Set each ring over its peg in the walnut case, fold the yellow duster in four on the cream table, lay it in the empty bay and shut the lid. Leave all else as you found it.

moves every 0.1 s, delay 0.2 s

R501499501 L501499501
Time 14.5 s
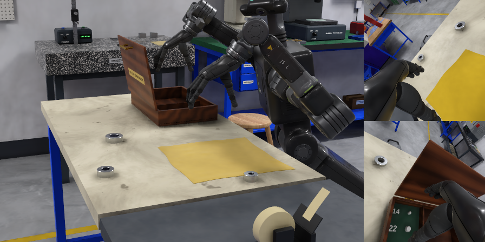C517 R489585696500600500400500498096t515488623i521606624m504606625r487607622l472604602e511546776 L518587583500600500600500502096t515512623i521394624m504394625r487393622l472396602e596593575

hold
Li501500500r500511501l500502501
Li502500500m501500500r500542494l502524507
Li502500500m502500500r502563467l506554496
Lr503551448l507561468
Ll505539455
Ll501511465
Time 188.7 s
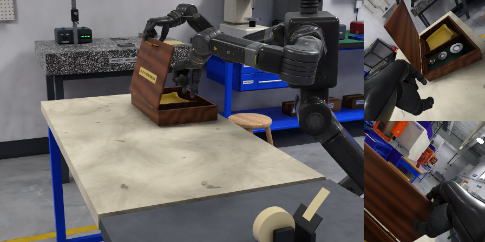C517 R468571754458585467434447446026t515518625i515575625m506544575r490540566l479539559e554588821 L502597660494599510554512416017t515476624i515430625m506456574r490460566l479461559e575561585

R536539512497499502500
R532544512497499502500
R526547510
R519547508499500500500
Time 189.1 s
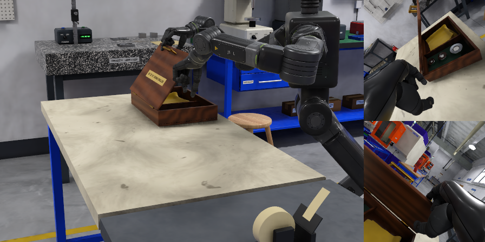C517 R484581758452580463438440449027t515518625i514577625m507543572r490540566l479539559e571598831 L503597660494599510553512416017t515476624i515430625m506456574r490460566l479461559e575561585

R513544506m499501504
R512537506499500500500i500501500
R512531506499499501500m500501500
R511529506t499502499m500500499
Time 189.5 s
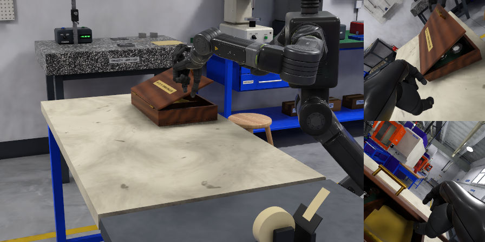C517 R493597761451578461440437451027t515516625i515574625m506543574r490540566l479539559e587605836 L502597660494599510554512416017t515476624i515430625m506456574r490460566l479461559e575561585

R511523505499500501500t499503499
R511518505
R511512505
R510508505t500502500
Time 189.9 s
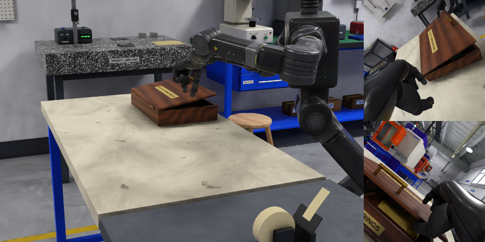C517 R497609763450577460441436451027t515517624i515575625m506544574r490540566l479539559e596606838 L502597660494599510554512416017t515476624i515430625m506456574r490460566l479461559e575561585

R511505505
R514503506
R515494509501500498500
R514483513503500496500t500499500
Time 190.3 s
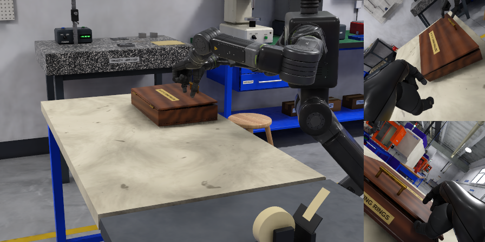C517 R501612764450577460441436451025t515519624i515575625m506543574r490540566l479539559e602605840 L502597660494599510554512416017t515476624i515430625m506456574r490460566l479461559e575561585

R508472517506500493500
R500467520508499489500
R494465520510499487500
R492467519510500487500
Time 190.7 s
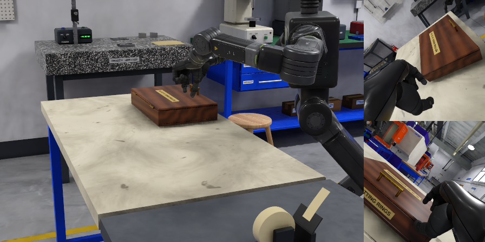C517 R506608769453580463438440449025t515519624i515575625m506543574r490540566l479539559e605599844 L502597660494599510554512416017t515476624i515430625m506456574r490460566l479461559e575561585

R495477513507500491500
R498488507
hold
hold
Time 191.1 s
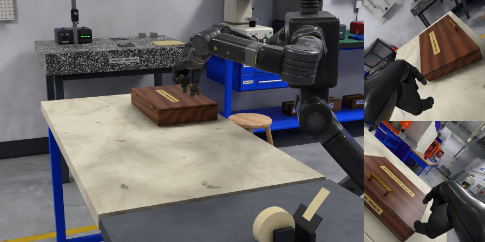C517 R504596776467590473430457443026t515519624i515575625m506543574r490540566l479539559e596590847 L502597660494599510554512416017t515476624i515430625m506456574r490460566l479461559e575561585

hold
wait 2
R499500501
R499501502
hold
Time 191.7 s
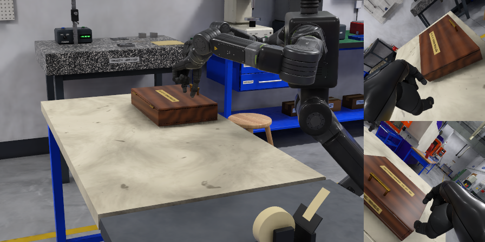C517 R505596777468591473430458442026t515519624i515575625m506543574r490540566l479539559e595589847 L502597660494599510554512416017t515476624i515430625m506456574r490460566l479461559e575561585

hold
hold
R500499500
hold
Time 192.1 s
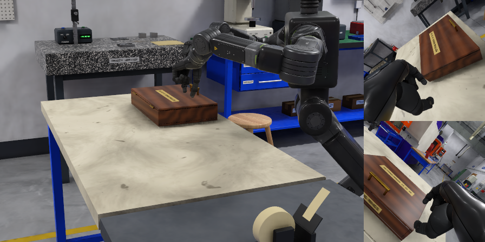C517 R504596777468591473430458442026t515519624i515575625m506543574r490540566l479539559e595590847 L502597660494599510554512416017t515476624i515430625m506456574r490460566l479461559e575561585

hold
hold
hold
hold
